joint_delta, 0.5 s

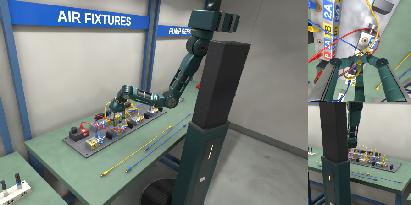R joints -69 13 94 -33 -83 -119, 284 379 99, 1 10 -100, -99 -11 -2, 6, tips 0 -11 151, 9 5 151, -11 6 152. Torso joints 792. Base. Camera -656 835 730, 72 -56 -41, -57 -81 12

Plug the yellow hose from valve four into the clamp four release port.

R511530460518472474509t500519488i474485480m527484479 B500500500
